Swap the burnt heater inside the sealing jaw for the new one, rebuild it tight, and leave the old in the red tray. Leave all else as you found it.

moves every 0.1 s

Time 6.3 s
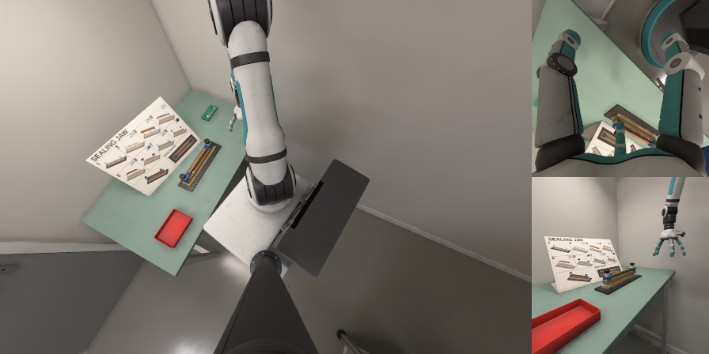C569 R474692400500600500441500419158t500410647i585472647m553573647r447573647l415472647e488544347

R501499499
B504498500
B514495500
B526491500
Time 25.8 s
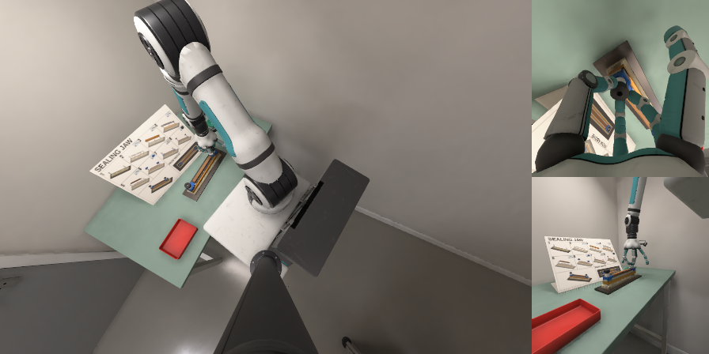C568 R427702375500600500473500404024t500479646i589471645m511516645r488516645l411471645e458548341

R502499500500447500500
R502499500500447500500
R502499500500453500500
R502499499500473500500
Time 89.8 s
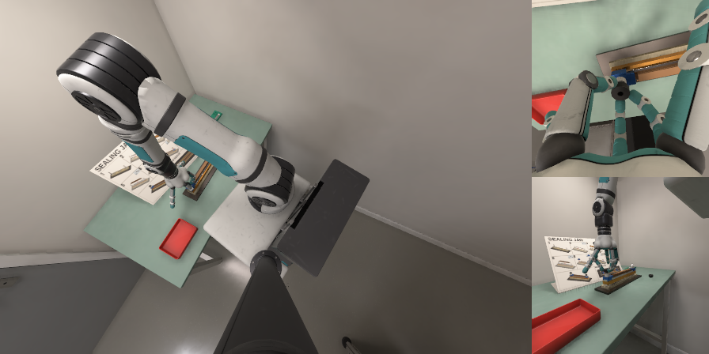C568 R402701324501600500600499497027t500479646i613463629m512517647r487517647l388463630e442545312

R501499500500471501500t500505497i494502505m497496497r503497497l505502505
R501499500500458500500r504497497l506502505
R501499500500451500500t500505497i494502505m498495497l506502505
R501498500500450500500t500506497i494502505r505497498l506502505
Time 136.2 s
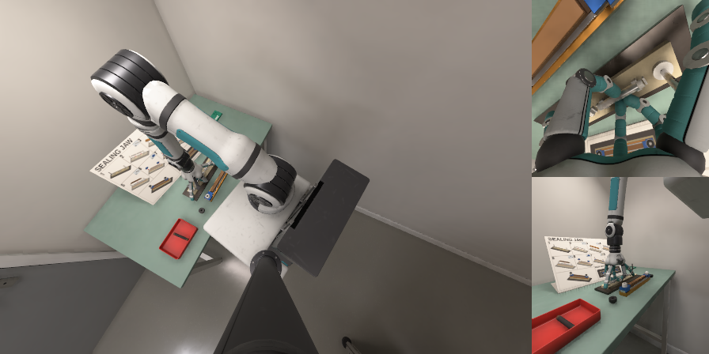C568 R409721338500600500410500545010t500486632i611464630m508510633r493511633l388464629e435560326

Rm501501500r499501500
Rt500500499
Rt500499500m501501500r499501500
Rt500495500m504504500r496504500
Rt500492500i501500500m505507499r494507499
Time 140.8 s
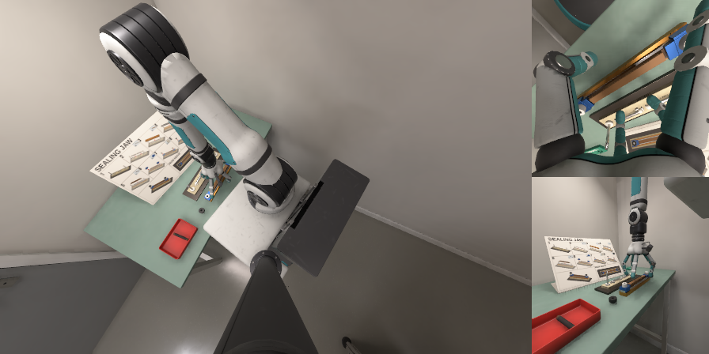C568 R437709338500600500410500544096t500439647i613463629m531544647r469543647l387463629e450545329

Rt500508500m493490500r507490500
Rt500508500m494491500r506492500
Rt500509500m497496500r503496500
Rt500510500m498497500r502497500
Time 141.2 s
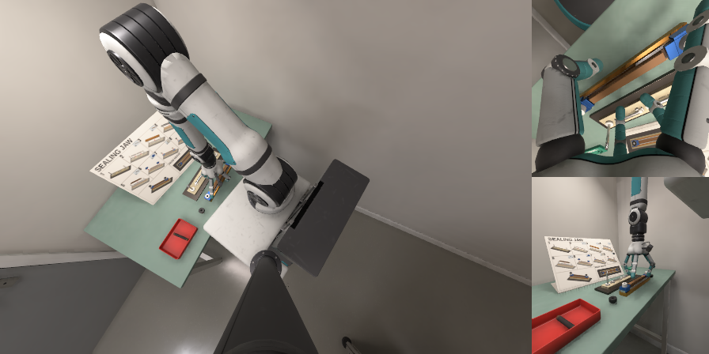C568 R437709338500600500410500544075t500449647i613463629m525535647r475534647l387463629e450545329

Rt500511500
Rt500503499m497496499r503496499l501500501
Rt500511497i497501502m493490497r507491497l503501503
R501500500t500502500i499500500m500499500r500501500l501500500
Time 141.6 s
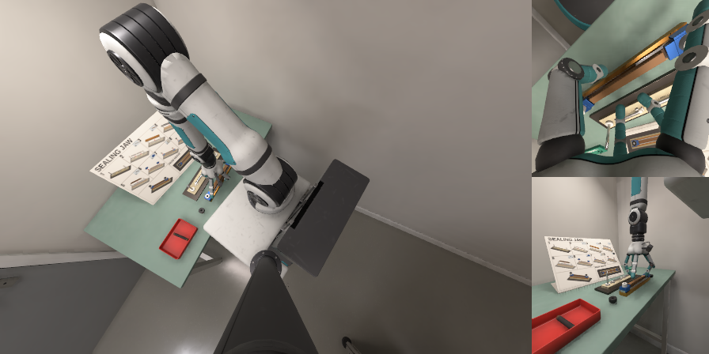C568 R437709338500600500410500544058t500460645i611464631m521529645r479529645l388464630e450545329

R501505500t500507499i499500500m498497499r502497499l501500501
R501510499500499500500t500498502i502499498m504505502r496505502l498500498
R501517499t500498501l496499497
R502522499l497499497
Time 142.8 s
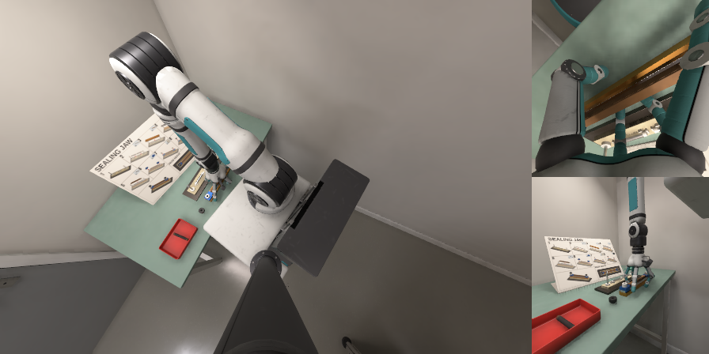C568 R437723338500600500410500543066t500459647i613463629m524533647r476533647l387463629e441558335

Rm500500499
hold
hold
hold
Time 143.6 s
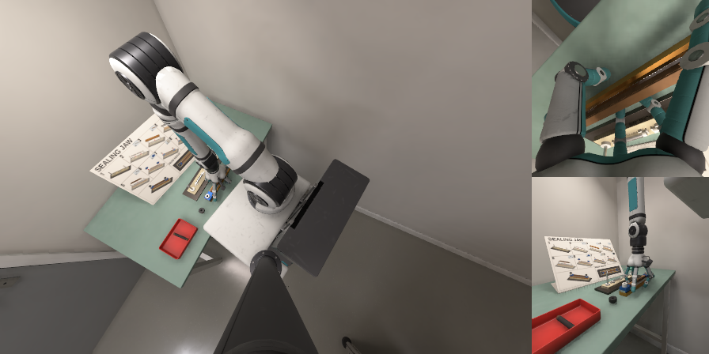C568 R437723338500600500410500543058t500464647i613463629m522531647r478530647l387463629e441558335

Rt500505500m497495500r503496500
Rt500505500m497496500r503496500
Rt500505500m497496500r502498500
Rt500505500m499500500r500500499
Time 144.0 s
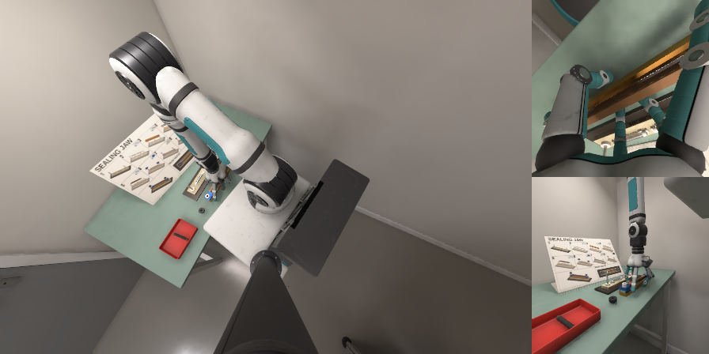C568 R437723338500600500410500543050t500470647i613463629m520528647r480528647l387463629e441558335

Rt500505500
Rt500505500
Rt500505500
Rt500505500
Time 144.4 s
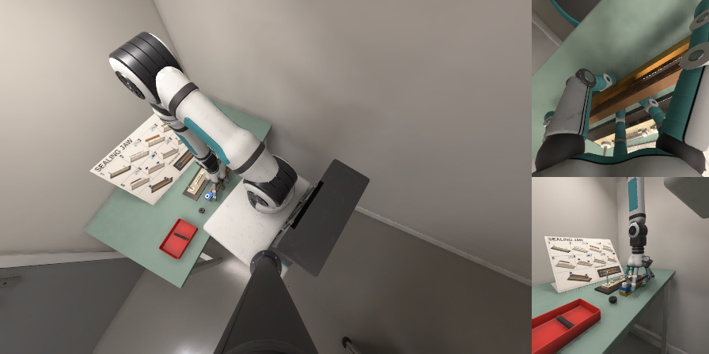C568 R437723338500600500410500543047t500476647i613463629m520528647r479529646l387463629e441558335

Rt500505500m500499500
Rt500505500r499500500
Rt500503500
Rt500512494i498501502m493489496r507491497l503501503
Rt500523485i496501504m486480490r514481491l506502505
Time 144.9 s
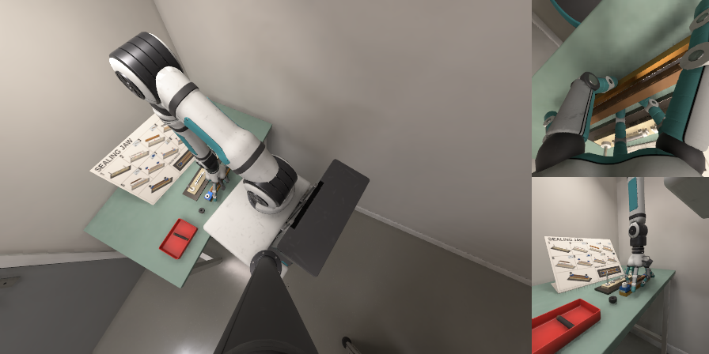C568 R437723338500600500410500543044t500480647i612463629m520528647r479529646l387463629e441558335

Rt500530477i494502505m481473483r518475485l506502505
Ri494502505m483474484l506502505
Rt500530478i494502505m484473484r514475486l506502505
R501498501i494502505m486473485l506502505
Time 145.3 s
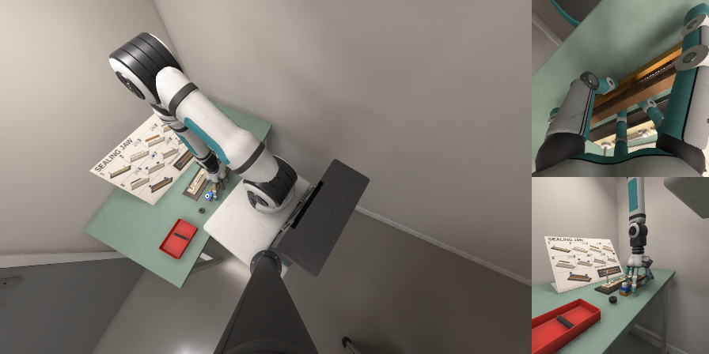C568 R437723338500600500410500543038t500482645i606465635m516527646r484527645l394466635e441558335

R501495501i494502504r512475487l506502504
R501491500i494502504l506502504
R501485500i494502504r512475486l506502504
R499479501i493502504m487473485l507502504
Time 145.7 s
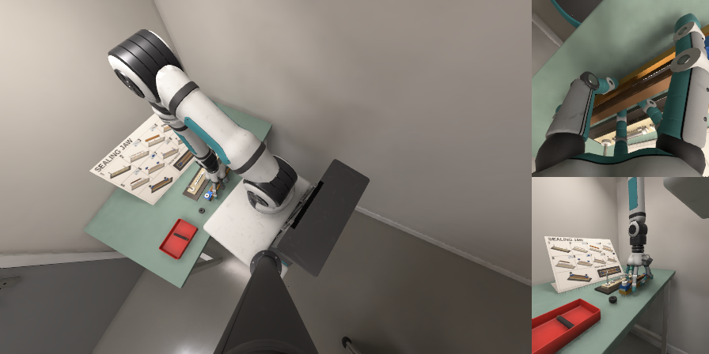C568 R437720338500600500410500543038t500482646i599468640m516527646r484527646l402468641e443556334

R495471503i493502504r512474486
R490467505
R486468508i495502502m488472485r511474486l503501502
R483470510
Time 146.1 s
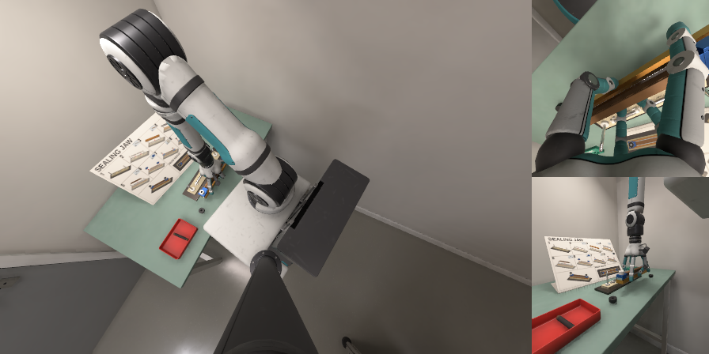C568 R433709340500600500410500543038t500481646i592470644m516527646r483527646l407470644e449546329

R480472511
R478474511
R477477512m489472484r511474486l499500499
R476480512
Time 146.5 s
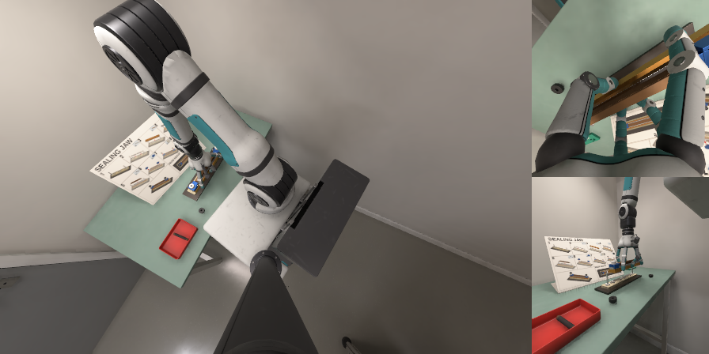C568 R424699345500600500410500543038t500481646i589471645m516526646r483526646l409470645e453541325

R479486511
R483491509500501501500m489471484r510473486l502501501
R490497506
R495501503
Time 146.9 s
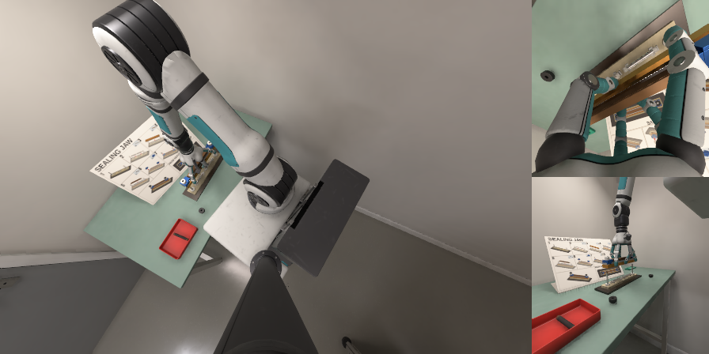C568 R416696349500600500410500544038t500481646i589471645m516526646r483526646l409471645e453541325

R499501502
Rm490472484r509474486l501500500
hold
hold
R501497500m491471485r508474486
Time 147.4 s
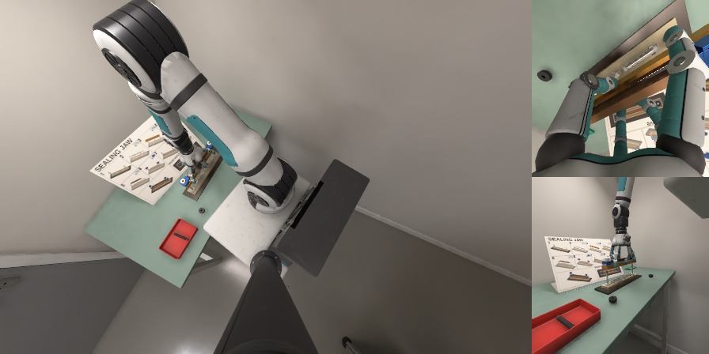C568 R415698349500600500410500544038t500481646i589471645m516526646r483526646l411471645e452542326

hold
hold
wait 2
R500498499500499500500
R500499499
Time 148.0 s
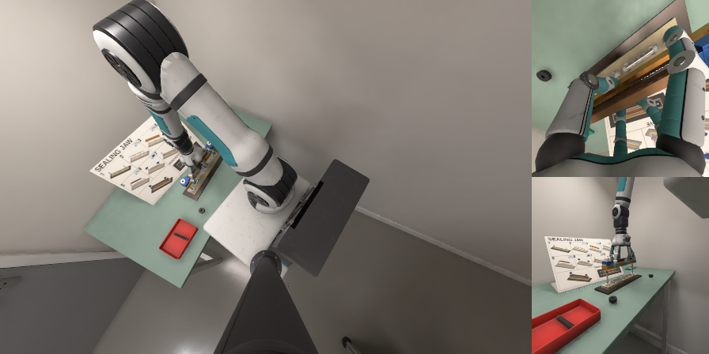C568 R415698349500600500410500543038t500480646i589471645m516526646r483526645l411471645e451543326

R501500499m492471485r507474487
R501501500
R501501500
R501501501
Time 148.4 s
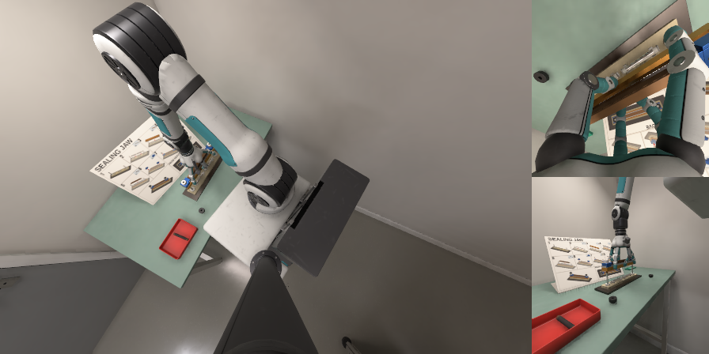C568 R415700349500600500410500543038t500480646i589471645m517525646r483526646l411471645e450544326

R501500501
R501501500
R501501500m493471485r506474487
R502500500
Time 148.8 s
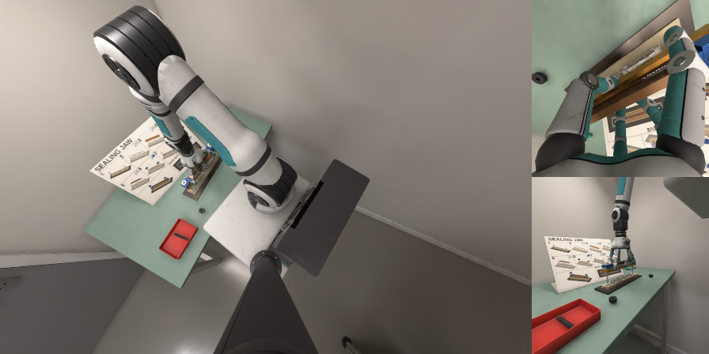C568 R415702349500600500410500543038t500480646i589471645m517525646r482525645l411471645e449545327

hold
hold
hold
R501497500m494471485
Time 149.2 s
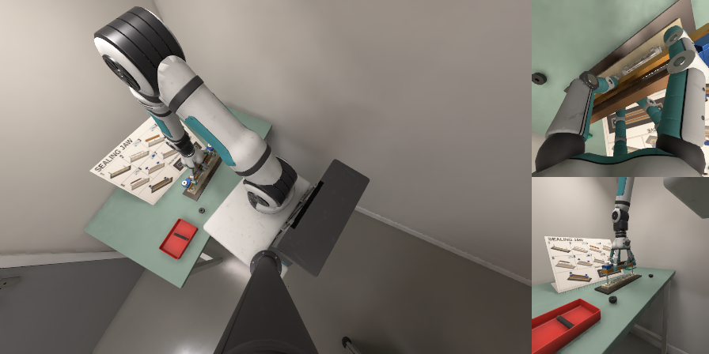C568 R415702349500600500410500543038t500480646i589471645m517525646r482525646l411471645e449545327

R501499501
R501501501
R501502501r505474487
R501502500
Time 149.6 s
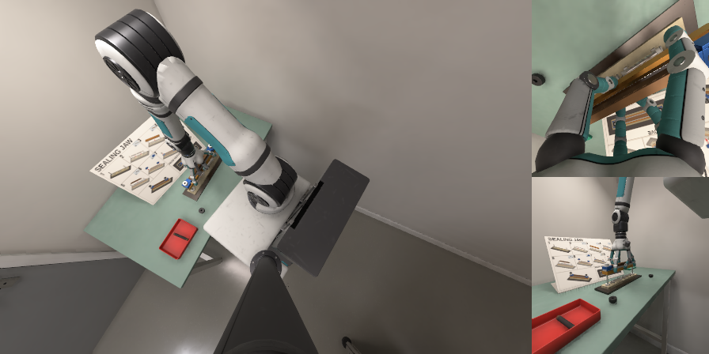C568 R415704349500600500410500543038t500480646i589471645m517525646r482525645l411471645e448547328

R501502500
R501502500t500532477m495471486r504474488
R501502500
R501502500
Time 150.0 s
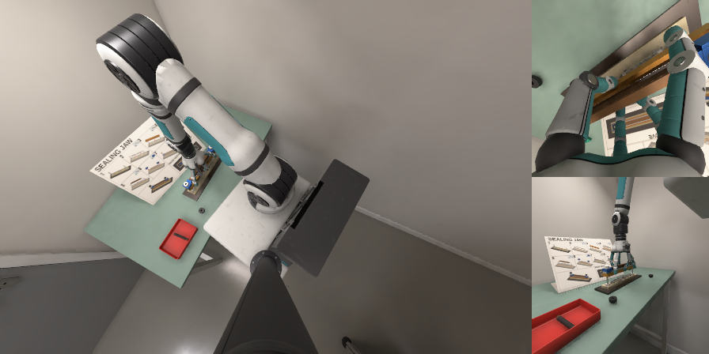C568 R415706349500600500410500543038t500480646i589471645m517525646r482525645l411471645e447549329

R501502500
R501502500
R501501500
R501501500
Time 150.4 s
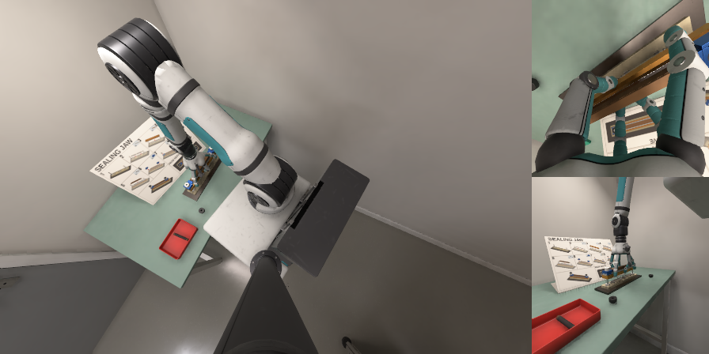C568 R415708349500600500410500543038t500479646i589471645m517525646r482525645l411471645e445550330

R501502500
R501502500
R502502500m497471486r504475489
R502502500
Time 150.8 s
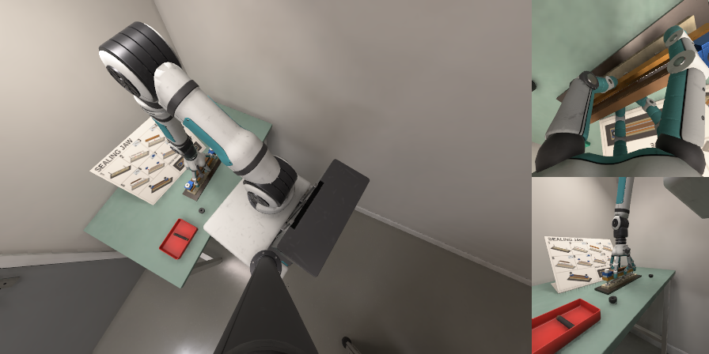C568 R415711349500600500410500543038t500479646i589471645m517524646r482524645l411471645e444552330

R501502500
R501502500
R501502500
R502502500
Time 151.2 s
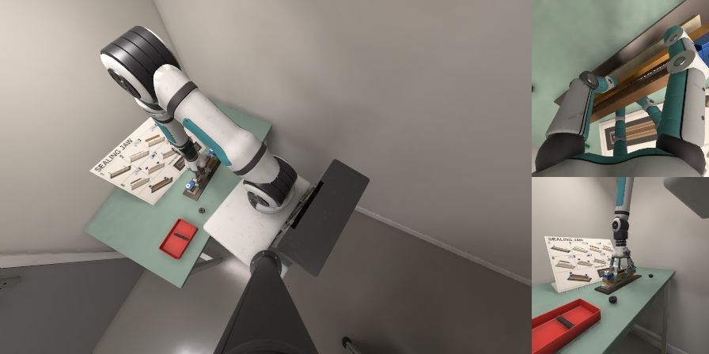C568 R415713349500600500410500543038t500479647i589471645m517524646r482524646l411471645e443554331

R501501500
R501501500t500533476r503475488
R501502500
R501501500
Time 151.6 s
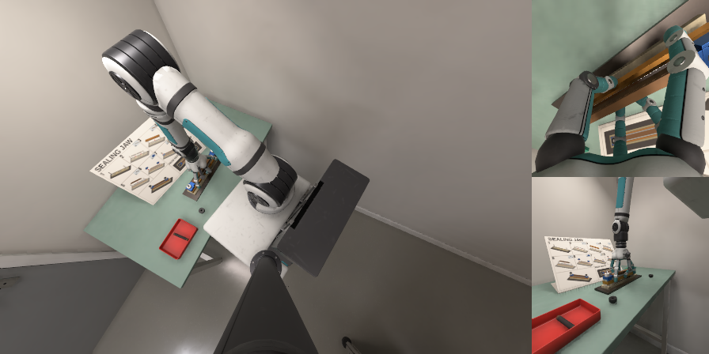C568 R415715349500600500410500543038t500479646i589471645m517524646r482524646l411471645e442556332

hold
hold
R501497500
Rm498471486r502475488
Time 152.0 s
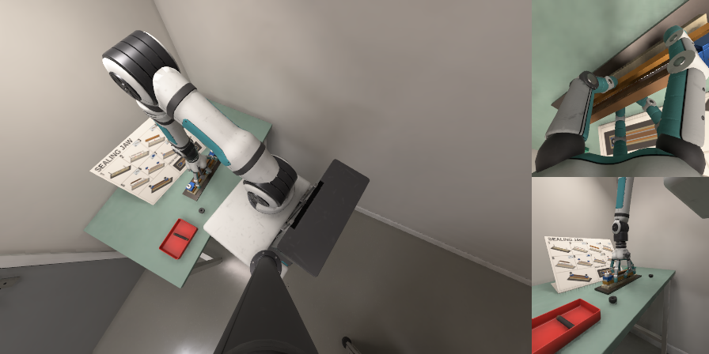C568 R414715349500600500410500543038t500479646i589471645m517524646r482524646l411471645e441556332

R501497500
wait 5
Rt500532477m497473487r503477489
R501499500t500517491m497487495r503490496
Rt500499500m500499500r500499500
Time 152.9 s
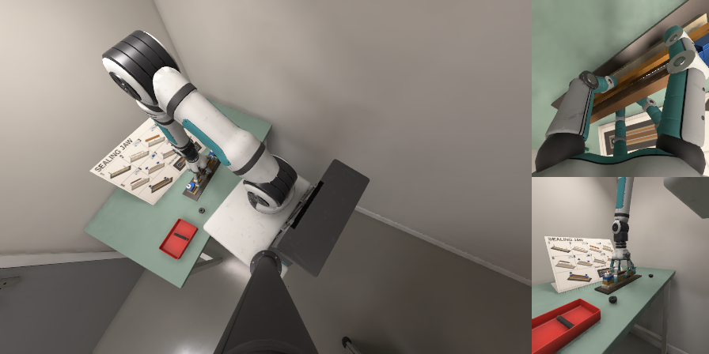C568 R414716349500600500410500543039t500479647i589471645m517525646r482525646l411471645e441556332

Rm501500500r499500500
Rm501500500r499500500
Rt500500499m501500500r499500500
Rt500499500i502500499m502501500r499501500l498500499
Rt500495499i504499498m504504499r496504499l496499498
Rt500486499i511496494m507508499r493509500l488496493
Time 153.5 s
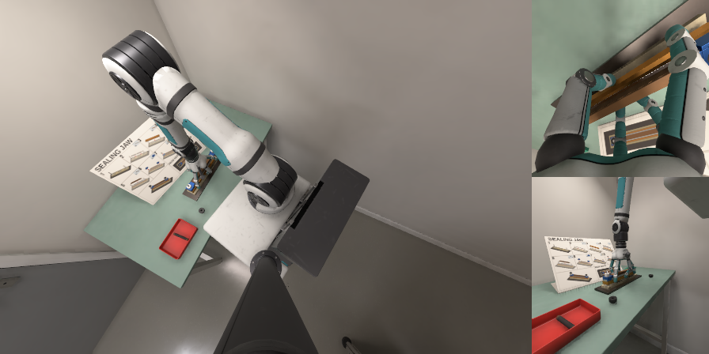C568 R414715349500600500410500543048t500473647i592471643m520528646r480528646l408470644e441556332

Rt500484499i517494490m507509500r492510500l484495490
Rt500488500i515495490l485495490
Ri511496492m502503501r498503501l488496491
Ri507498494m500500501l492497494
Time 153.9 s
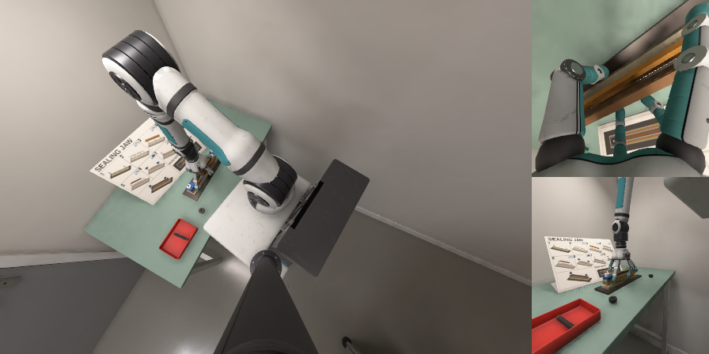C568 R414715349500600500410500543071t500459646i609464632m526536647r473537646l391465633e441556332

Rm499498500r501499500
Ri502499498r502498500l498499498
Ri503499497r502498500
Rr502497500l498500498
Rr500499500
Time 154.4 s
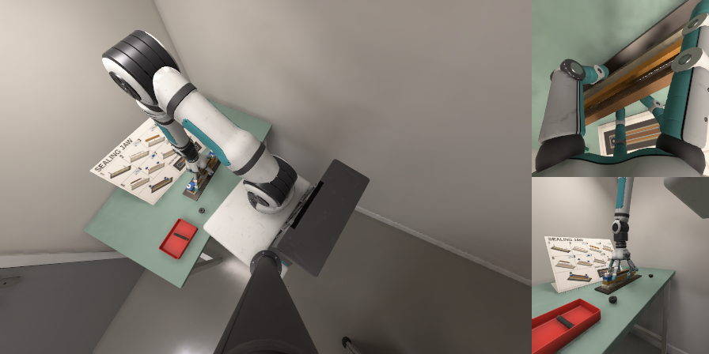C568 R414715349500600500410500543067t500459646i611464631m525534647r475534647l389464631e441556332

R502496500t500503500m498497500r502498500
R502491500t500507500m496494500r503495500
R502484501t500510500m494492500r505493500
R502478502t500504500m497496500r503496500
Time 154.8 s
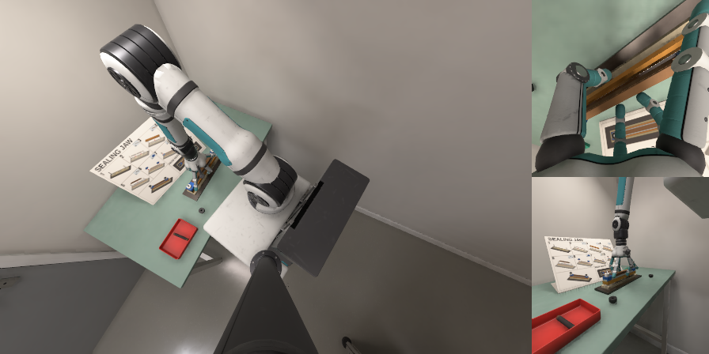C568 R415711349500600500410500543053t500467646i611464631m520528647r479529647l390465632e443553331

R508476505t500504500m497496500r503496500
R516478510t500501500i502500498m499499500r501499500l498499498
R525481517t500509497i500500499m495494497r505494497l499499499
R534483523t500501500i502499498m499499500r501499500l498499498
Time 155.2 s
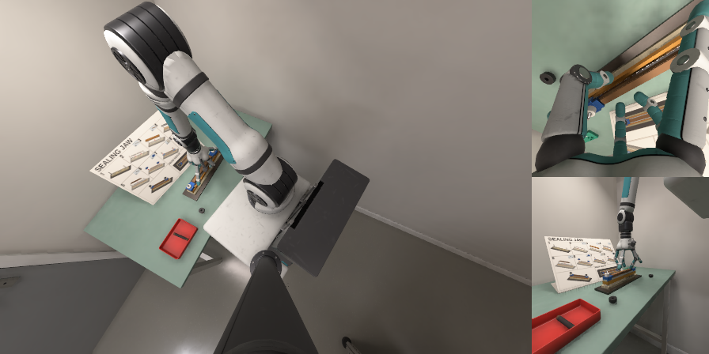C568 R422702354500600500410500543043t500472645i609465632m517524645r482525645l389464631e451546331

R540486527t500502499i502499498m498497499r502497499
R542489529t500508497i501500499m495493498r505493498l501500501
R543494529t500499501i502499498m501500501r499501501l498499498
R543499529t500496502i503499497m502503501r499502501
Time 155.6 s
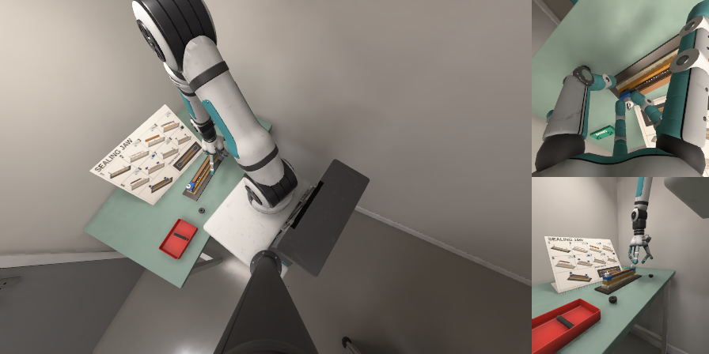C568 R440699366499600500410500543037t500474645i610464632m516521645r484523645l389464631e463541337

R541506528
R538514525l499500499
R530521520i503499497
R521526514
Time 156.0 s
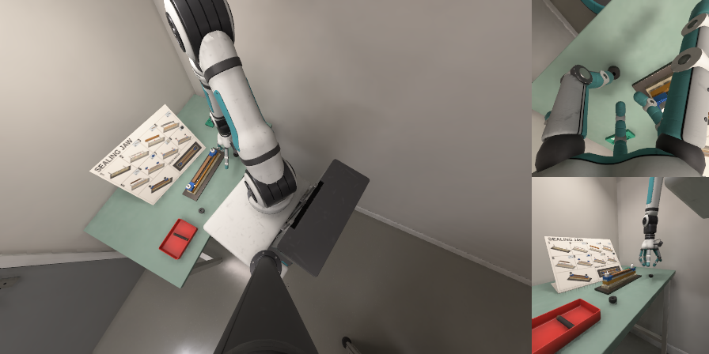C568 R454705376499600499410500543045t500470646i611464631m518525646r482525646l387463629e470545347

R512525508
R506519503
R502511501
hold
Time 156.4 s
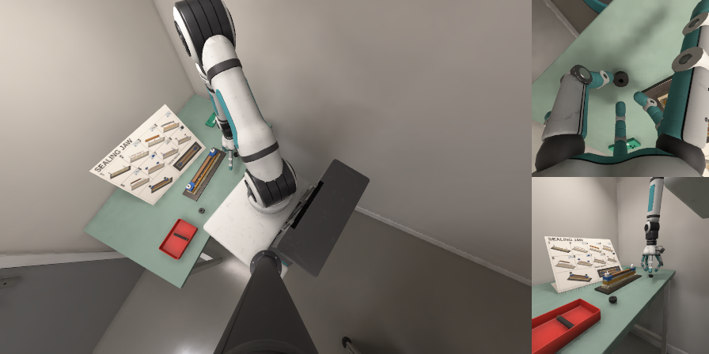C568 R456713377500600500410500543046t500470646i612464630m518525646r482525646l387463629e469552354

R501500499
hold
hold
R500500500500501500500
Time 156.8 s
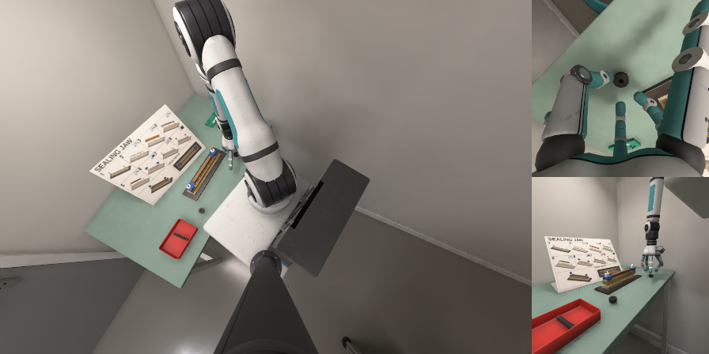C568 R456713377500600500410500543046t500470646i612464630m518525646r482525646l387463629e469552354

hold
hold
R501499499
hold
hold
R501499499
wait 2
R501505498t500501500i501500499m499499500r500499500
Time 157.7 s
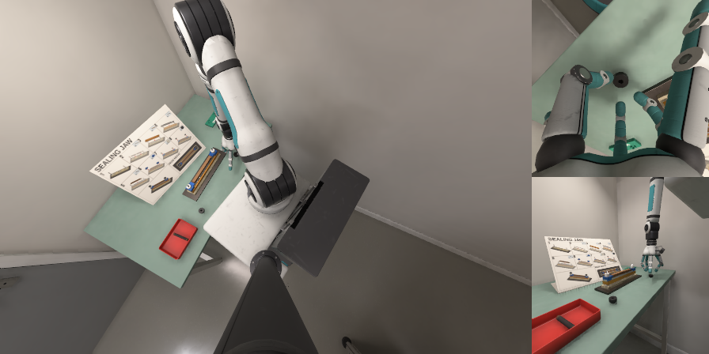C568 R456713377500600500410500544046t500470646i612464630m518525646r482525646l387463629e469552354

R501511497t500503499m499498500r501499500
R501515498t500510496i499500501m495493497r504493497l504501503
R501516499t500501500i502499498m500499500r501499500l500500499
R501514500t500504499i501500499m497496499r503496499l501500501
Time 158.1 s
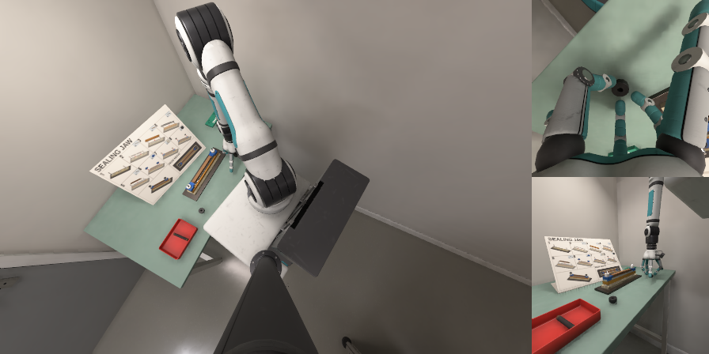C568 R456720376500600500410500544036t500475645i611464631m516521645r484522645l389464630e467557357

R501510499t500495502i502499498m502502502r498502502l497499498
Ri502500498
R500501500i503499497
hold
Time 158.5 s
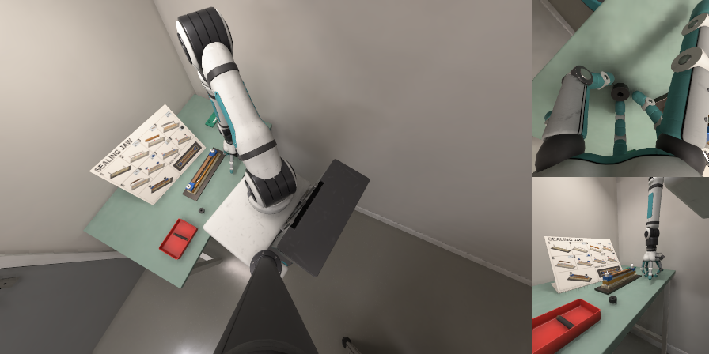C568 R456722377500600500410500544041t500471646i611464631m517523647r483523647l387463629e466559359

Rr500501500
R501499499
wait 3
Rt500503500i501500499m498497500r502497500
Rt500506500m497496500r504494500
Rt500509500m497496500r503496500
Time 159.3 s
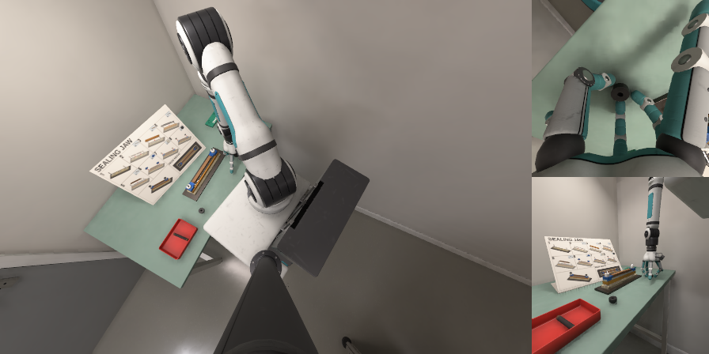C568 R456722376500600500410500544034t500475646i611464631m515520647r485520647l388463630e466559359

Rt500504500m497496500r503496500
Rt500504500m497496500r503496500
Rt500502499m498497499r502497499l500501500
Rt500501501m499499500r501499500l500500499
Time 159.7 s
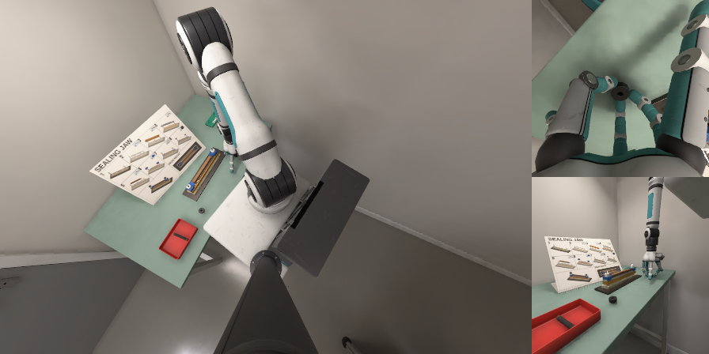C568 R456722376500600500410500544026t500479646i611464631m513517647r487517647l389464631e466559359

Rt500501499m498498499r501498499
Rt500505498i501500499m497496498r503495498l500499499
Rt500509495i497501502m495493496r505493496l502500501
Ri494502505m495493496r506492496l504501503
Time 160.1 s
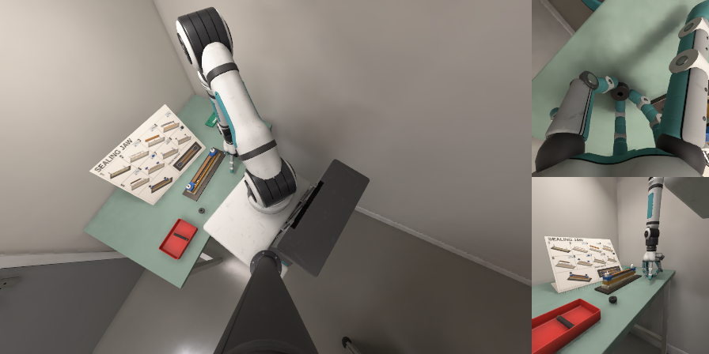C568 R456722376500600500410500544024t500480646i607466634m512516646r488516646l394465635e466559359

Rt500509496i494502505l504502504
R501496500i496501503l503501502
R501490500i498500502l502501501
R498484499500494500500i498500501l502501501
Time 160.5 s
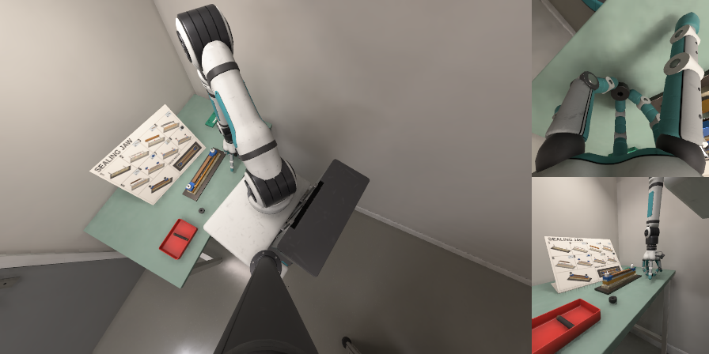C568 R456719377500600500410500543024t500480646i600467640m512516646r488516647l400467639e467558358

R494480498500483500500l505502503
R489477498500470500500i498501501l506502504
R484477499500458500500i496501502l506502504
R481478499500451500500
